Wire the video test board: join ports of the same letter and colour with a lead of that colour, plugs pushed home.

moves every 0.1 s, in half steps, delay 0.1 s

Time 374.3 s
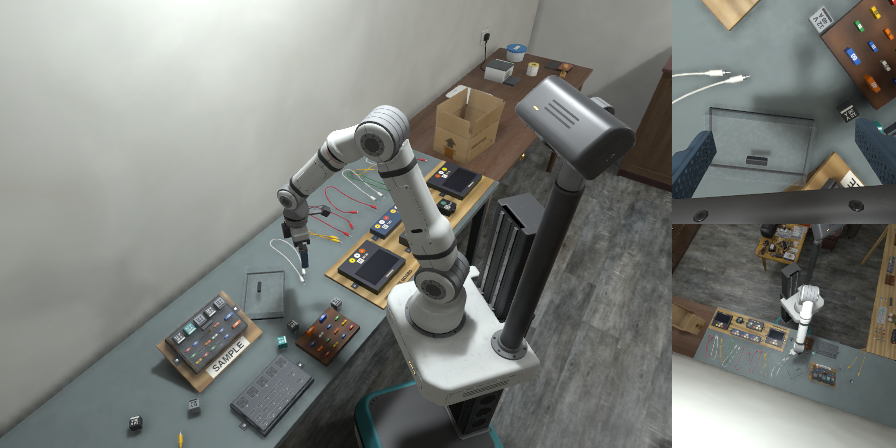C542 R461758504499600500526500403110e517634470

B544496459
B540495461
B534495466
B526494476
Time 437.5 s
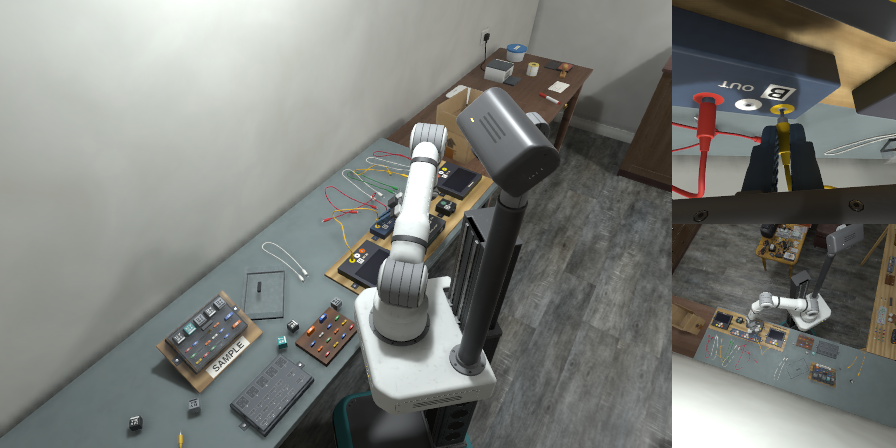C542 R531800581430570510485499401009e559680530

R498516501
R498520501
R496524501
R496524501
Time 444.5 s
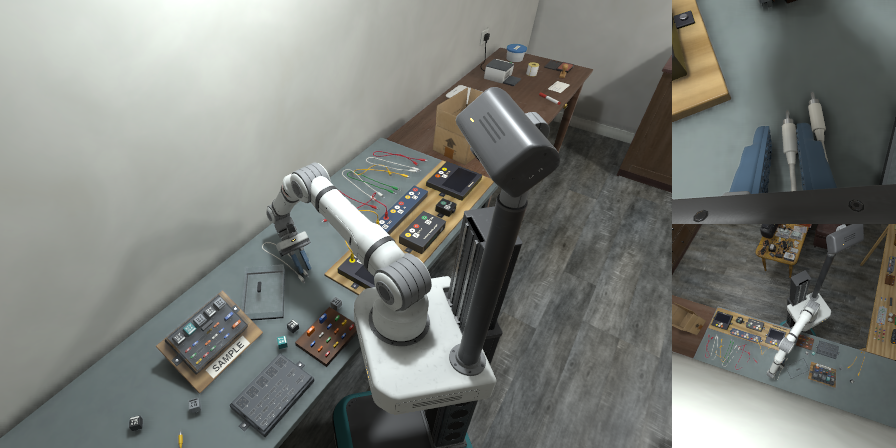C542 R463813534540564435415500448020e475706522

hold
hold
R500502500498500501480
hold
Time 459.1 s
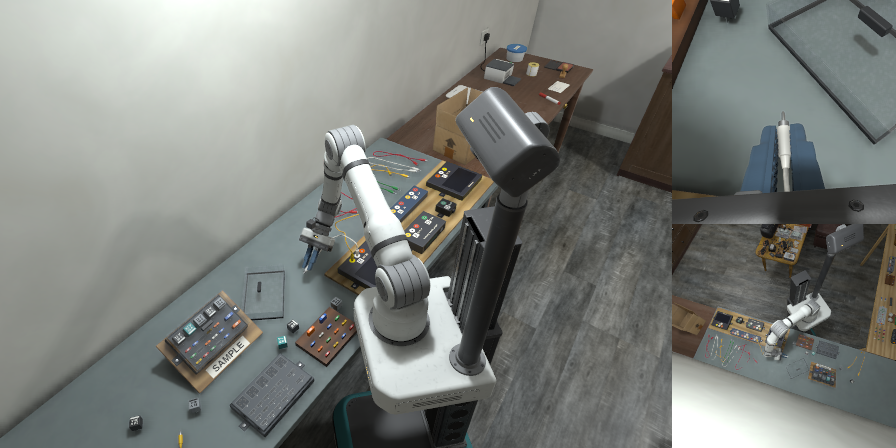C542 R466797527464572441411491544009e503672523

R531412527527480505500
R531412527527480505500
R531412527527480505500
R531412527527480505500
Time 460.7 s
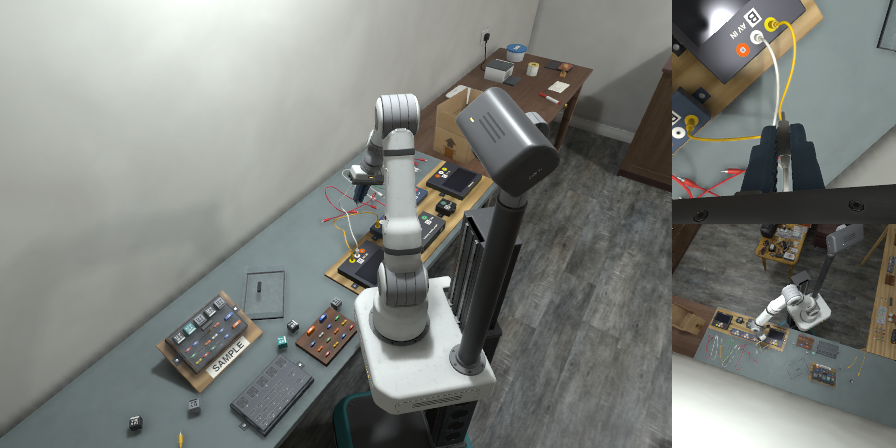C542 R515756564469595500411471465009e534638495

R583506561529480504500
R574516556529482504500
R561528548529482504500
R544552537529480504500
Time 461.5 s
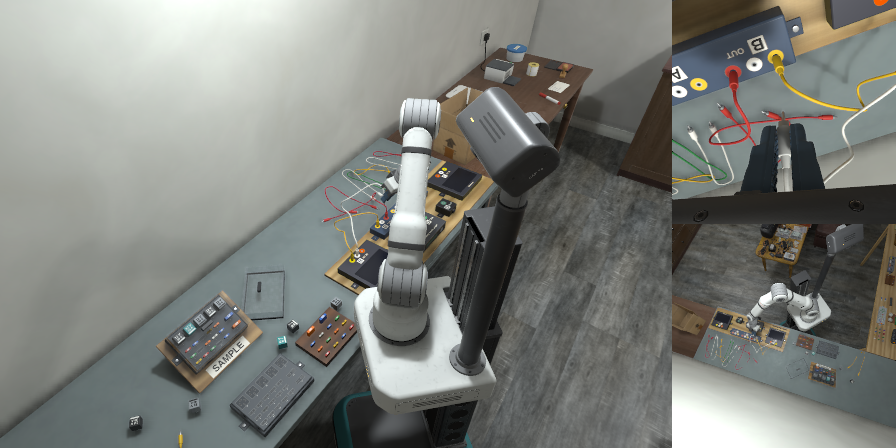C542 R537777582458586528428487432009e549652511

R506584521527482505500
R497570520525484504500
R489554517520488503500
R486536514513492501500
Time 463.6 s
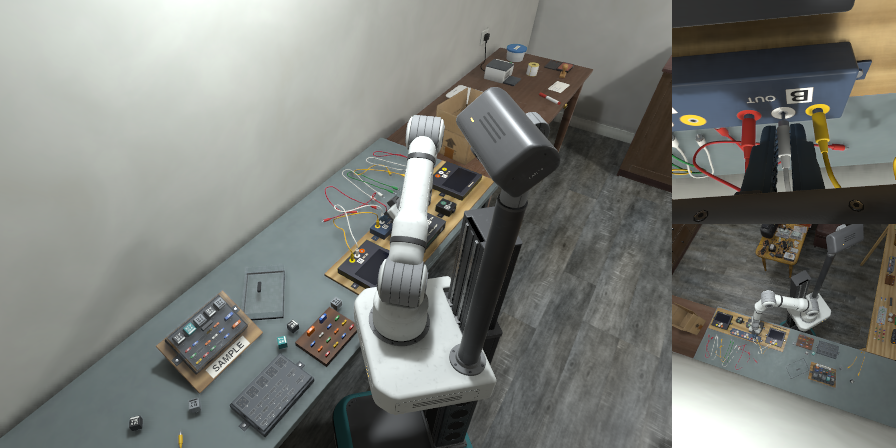C542 R536800587450577540438500421009e555671526

R500516500
R498522501
R498526501
R498532501497500497500
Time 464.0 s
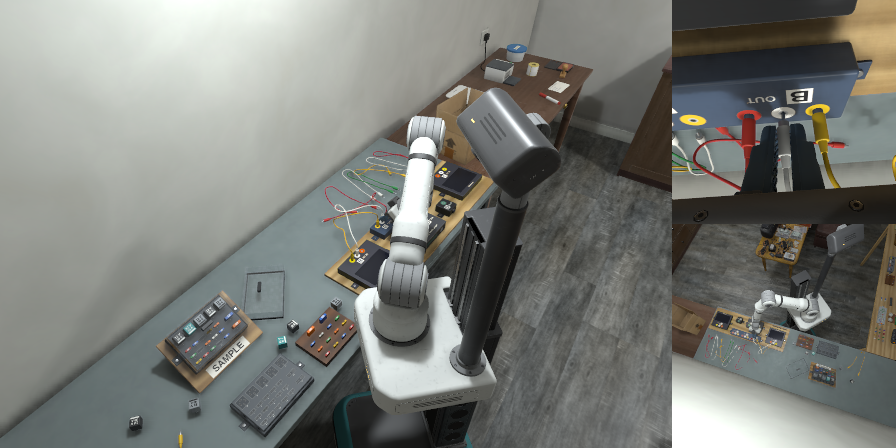C542 R536800587449576541438500421009e556672526

R498536501
R500502504500500500500
R499504503496500495500
R499504503496500495500
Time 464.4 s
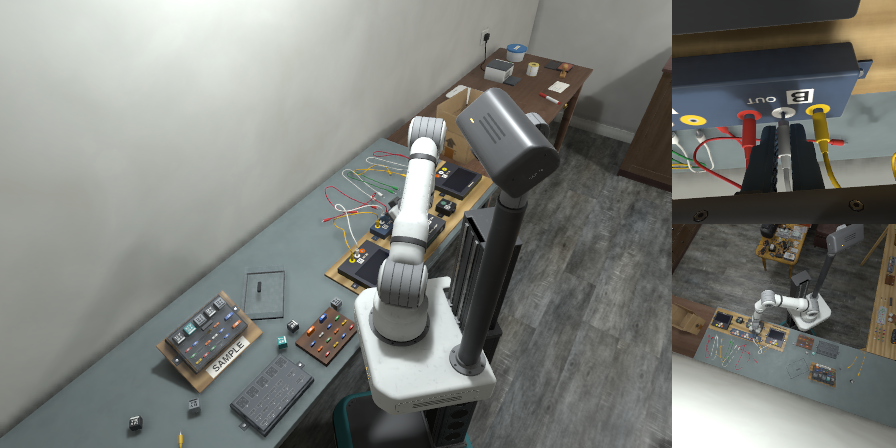C542 R536800587449576540438500421009e556671526

hold
hold
hold
hold
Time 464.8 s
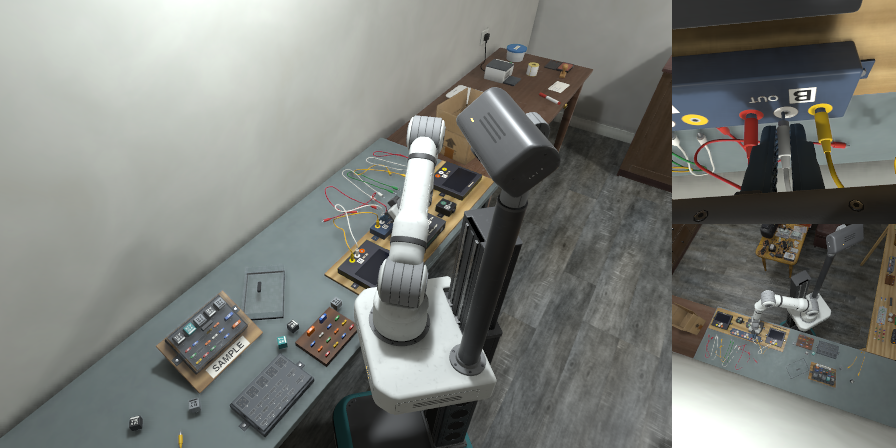C542 R536800587449576540438500421009e555671526

R499502496497500497500
R499498496496500495500
R497498497496500495500
R493498498
R496502500
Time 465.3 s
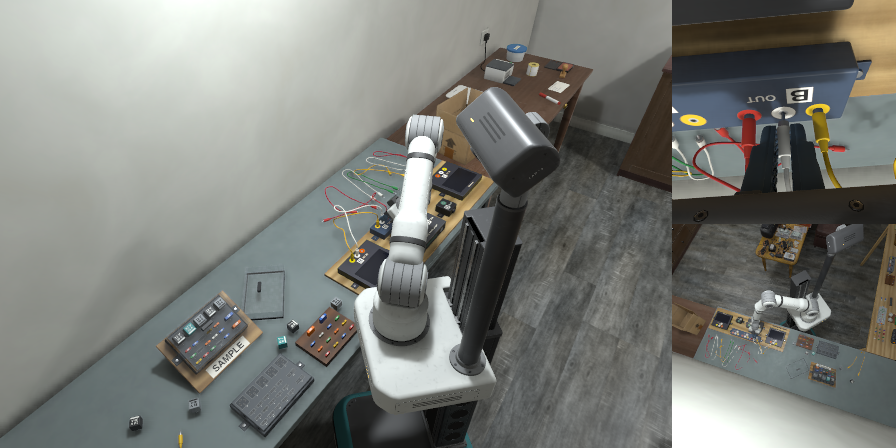C542 R535800587451579538438500421009e554670526

R497508499
R500510500
R500516500
R499520498
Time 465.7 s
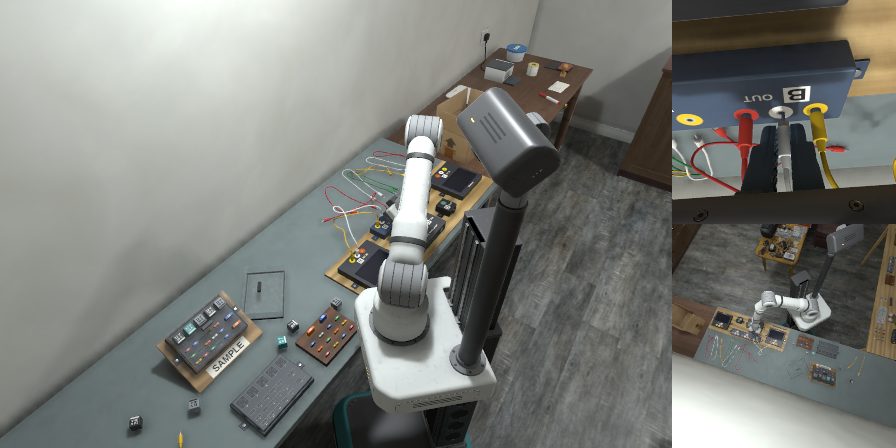C542 R535800587451578539438500421009e554671526

R499522496
R499522496
R499526496
R499500503500500500500
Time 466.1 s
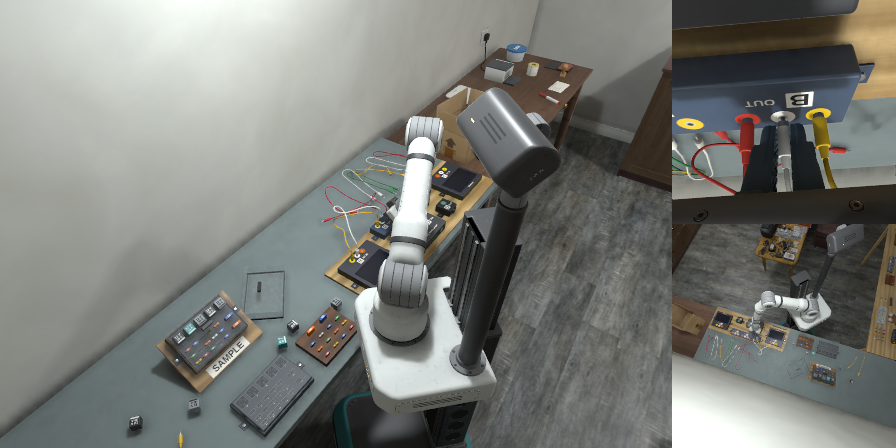C542 R535801587451577540438501421009e555672527

R499500498497500499500
hold
hold
hold
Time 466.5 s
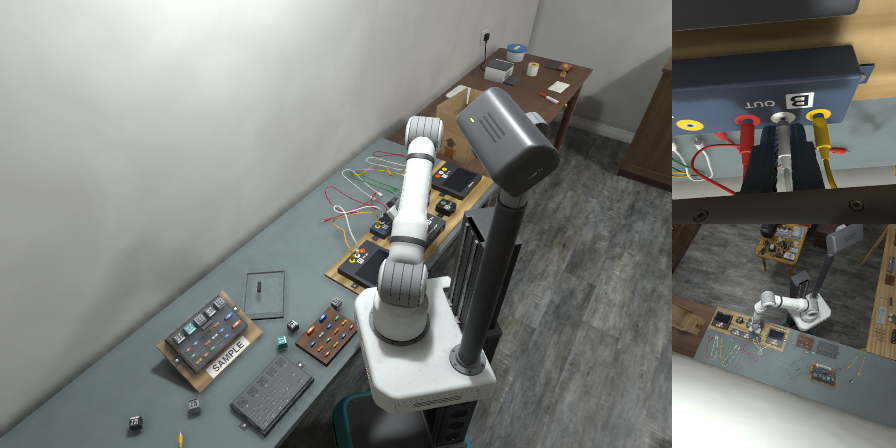C542 R535801587451578539438501421009e554672526

hold
R499506496497500499500
R499512496
R499518496
R497526497
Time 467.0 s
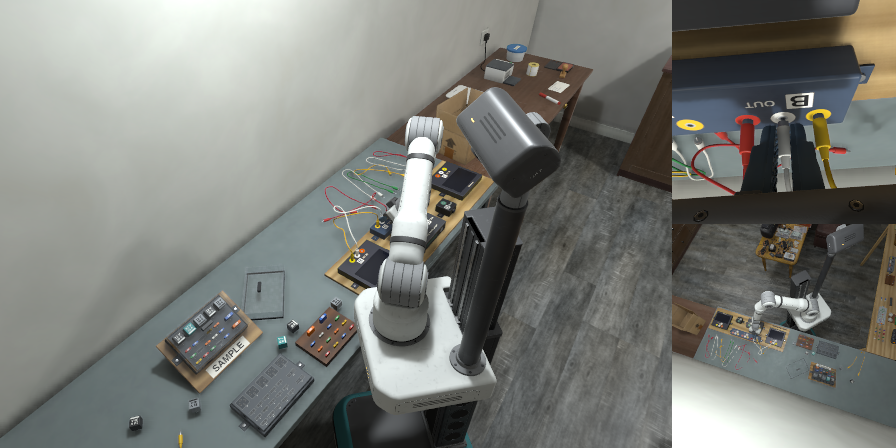C542 R535801587450577540438501422009e555672527

R497532497
R497536497
R497534497
hold
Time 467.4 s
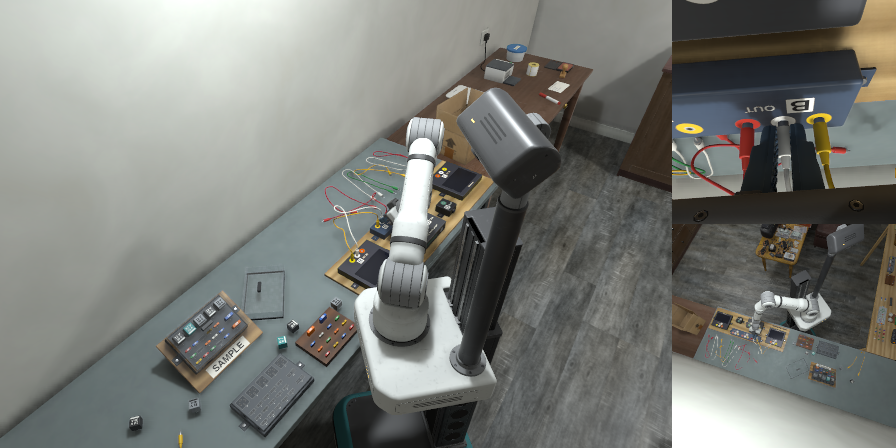C542 R535802587449576541438501421009e555673527

hold
R497516497
R499504496492500495510
R499502496494500496509
hold
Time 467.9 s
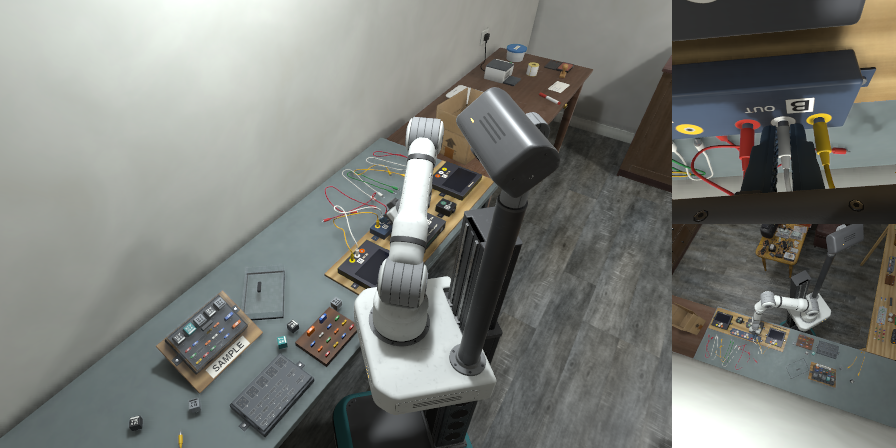C542 R535802587450577539438500422009e555673527

hold
R501498497
R507492495
R512482491
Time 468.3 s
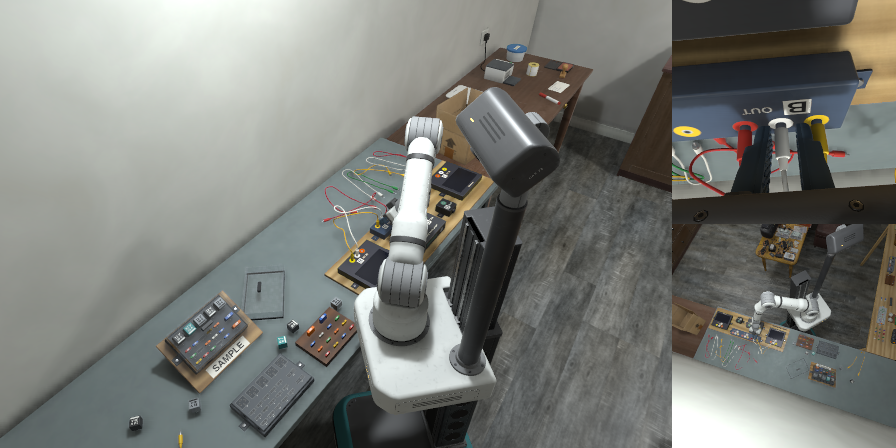C542 R535802586451578539438500421018e555672526

R518466485498500501500
R521452482496502500500
R513444484490508502500
R502442493484514502500
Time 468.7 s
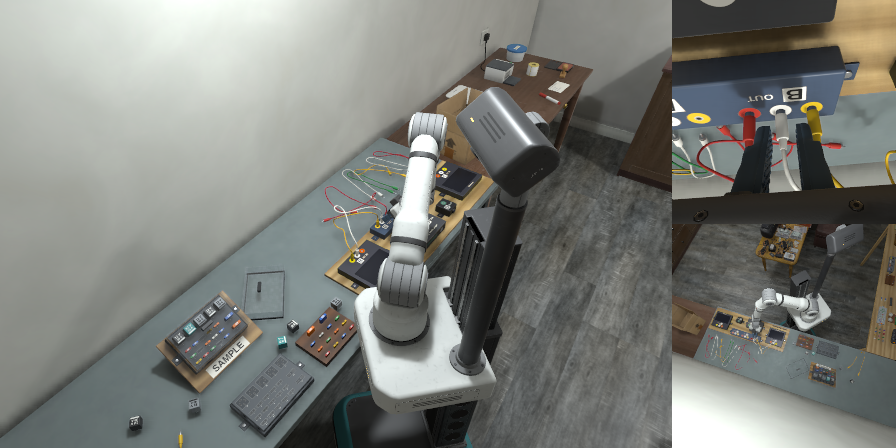C542 R539794583451579538437498422018e556663520

R489442500479520501500
R479440506475524503508
R473440508472524504500
R473442508471524502500
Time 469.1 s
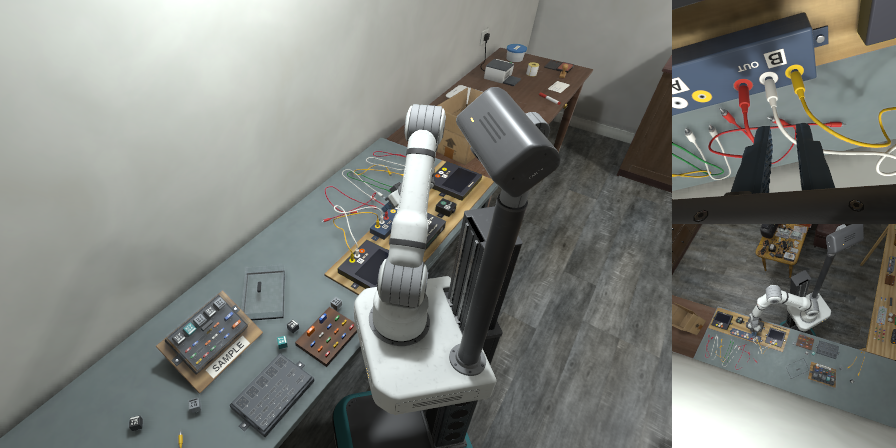C542 R536781583455584532426485435018e550654514

R473442508471526502500
R473440508472526504500
R473442508472526504500
R472444510472526504500
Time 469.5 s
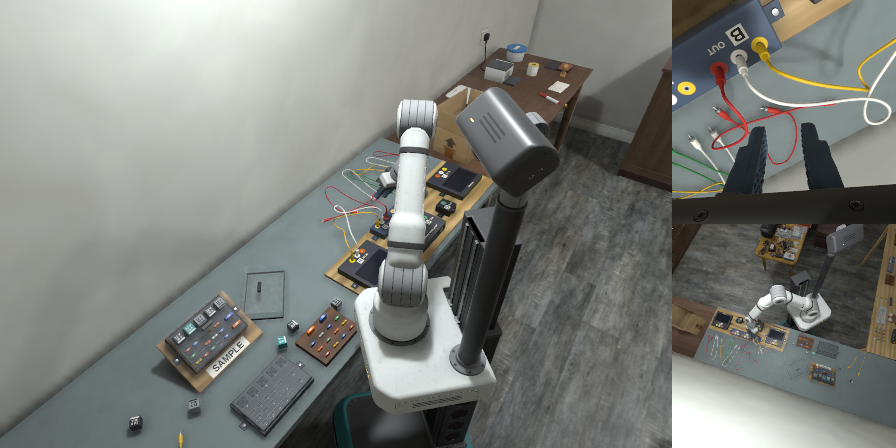C542 R530768585458588521416471454026e544649509

R466452511470526505500
R460464513470526505500
R451480516471524502500
R443492519472524504500
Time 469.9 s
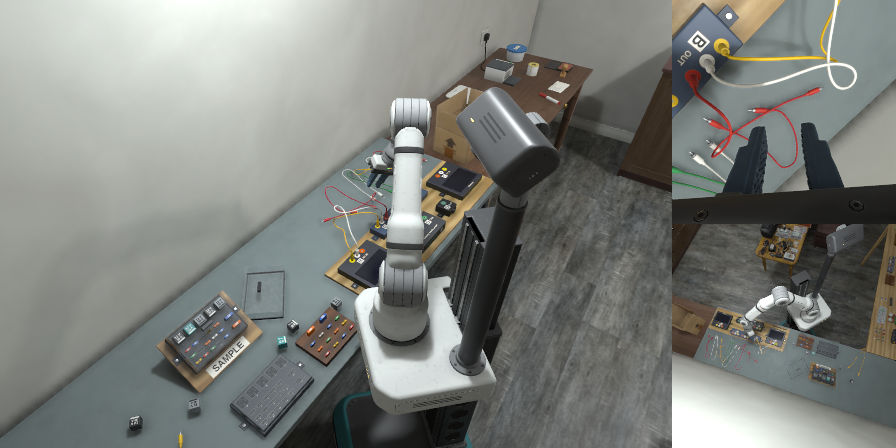C542 R523759587458590510410461478026e539649510

R437498521472526504500
R437500521474526503500
R437498521474524503500
R439500519472524504500
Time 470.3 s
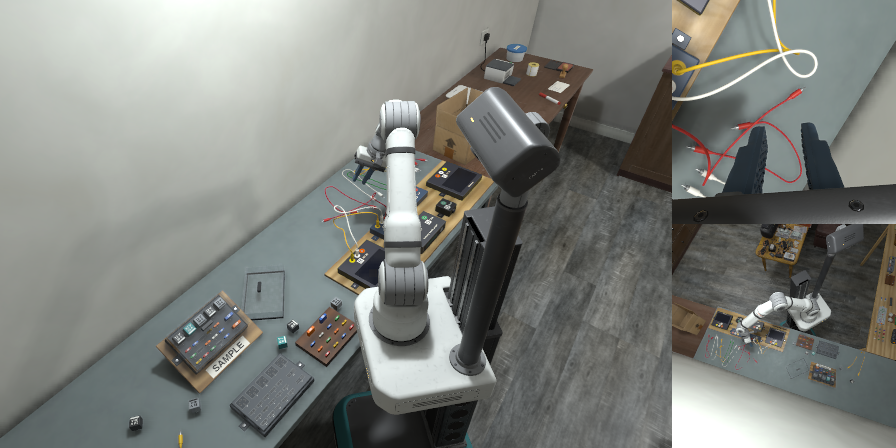C542 R509758592457590499410457504026e533655516

R443506519472526504500
R447512518474526503500
R456526514474524503500
R467540510474524503500
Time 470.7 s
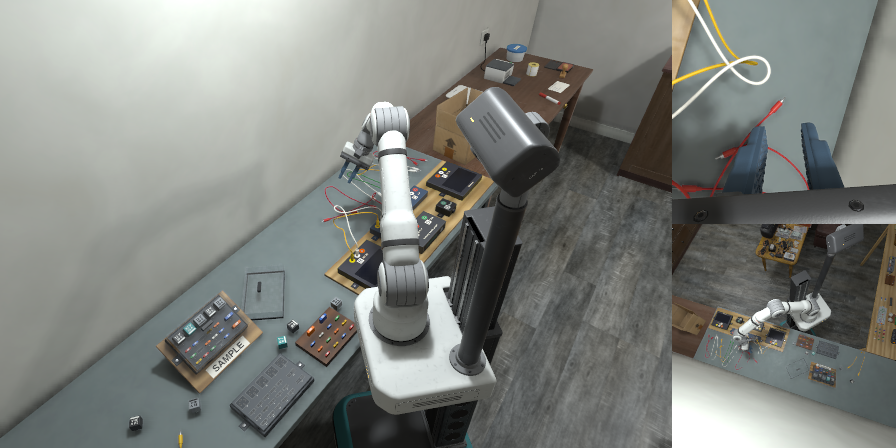C542 R497760596454588488414458529026e529664523

R476552509472524504500
R477556507472524504500
R479560506474526503500
R479558508474526503500
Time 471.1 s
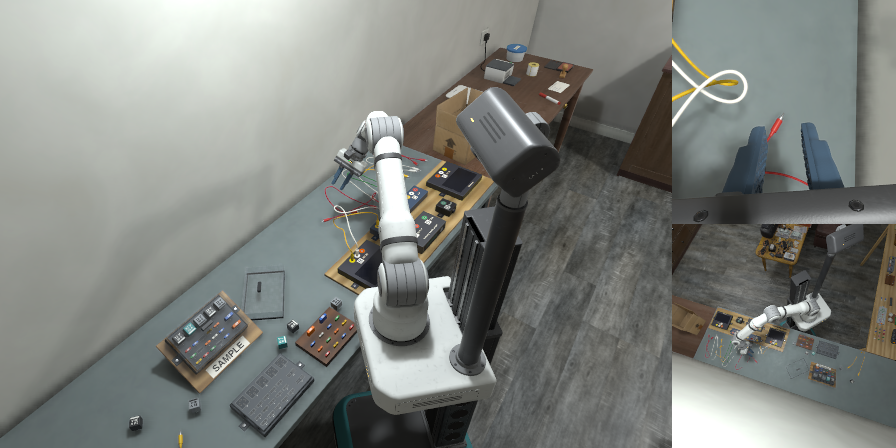C542 R492771598448583479422465552026e527677531

R481558507474524503500
R479560508472524504500
R479560508472526504500
R479560508474526503500
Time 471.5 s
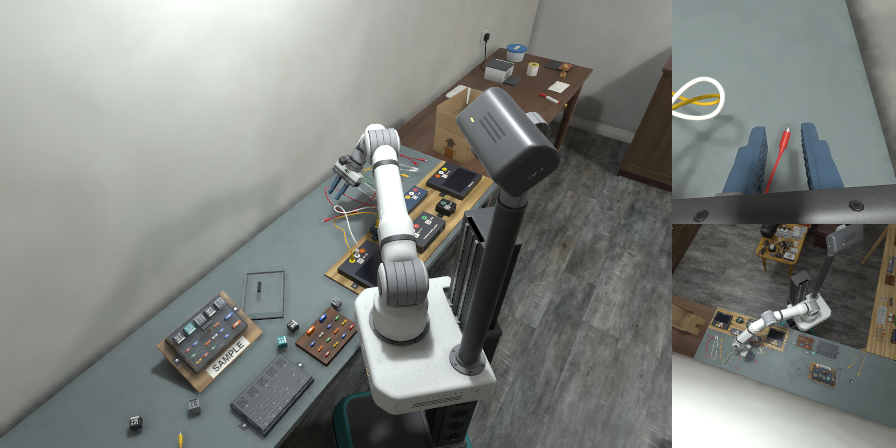C542 R487784599442576472435477572026e527692538

R479558506474524503500
R479558506473524502500
R481556507474524503500
R483550506478522504500
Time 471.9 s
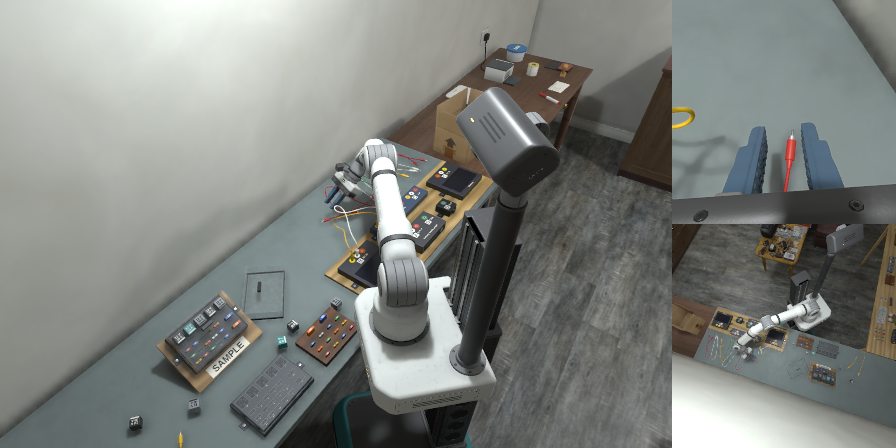C542 R483797601435569469450492586026e527708542

R489538504484516502500
R493522503489510500500
R496510501
hold
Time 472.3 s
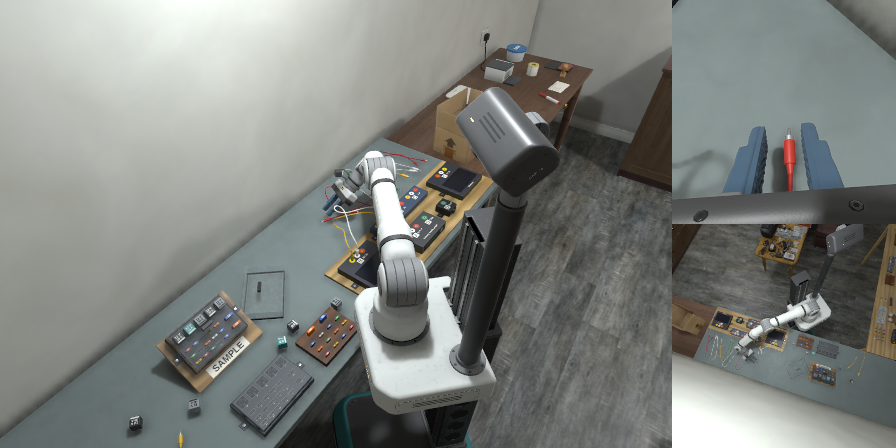C542 R481804602431565468459502591026e527716543

hold
R498508501501502502494
R498518501
R500528500503502501500
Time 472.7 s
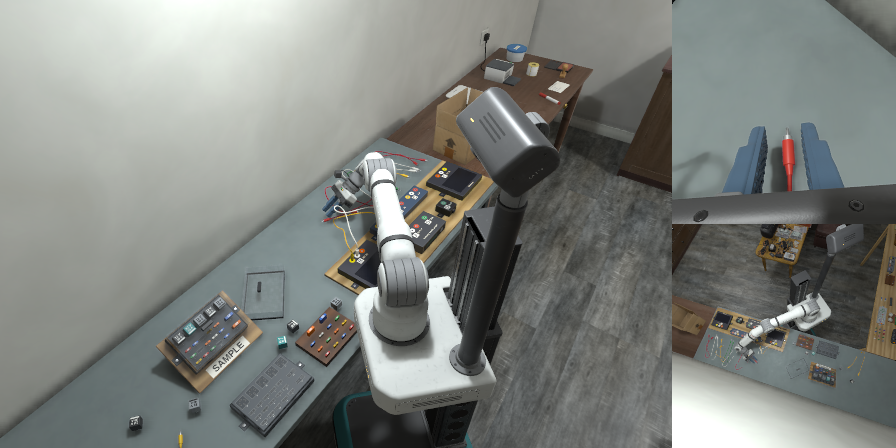C542 R480806602430564469460501592023e527717543

R501532502
R500530500
R500526500
R500518500
